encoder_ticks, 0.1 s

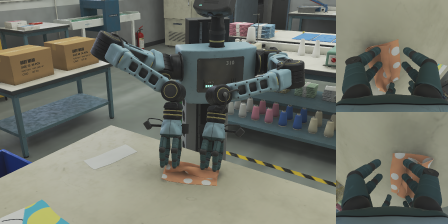R joints -41 127 35 121 -98 60 81, 494 -276 55, 39 -13 -91, -86 30 -41, 45, tips 19 -30 131, 19 31 131, -19 31 131, -19 -30 131. L joints 95 -5 -97 73 76 -69 -126, 520 -152 45, 38 -20 -90, 80 -42 43, 46, tips 18 31 131, 19 -31 131, -19 -31 131, -19 31 131. Torso joints 562. Camera 1412 -423 593, -92 14 -37, 16 99 -2
1585,3494,2442,3424,936,2731,2974,45,19,-30,131,19,31,131,-19,31,131,-19,-30,131,3127,1988,948,2875,2912,1266,619,46,18,31,131,19,-31,131,-19,-31,131,-19,31,131,562

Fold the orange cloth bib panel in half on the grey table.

1586,3493,2443,3428,937,2731,2980,45,19,-31,132,19,31,131,-19,31,131,-19,-31,130,3127,1988,948,2875,2912,1266,619,45,18,31,131,19,-32,131,-19,-30,131,-19,31,131,562
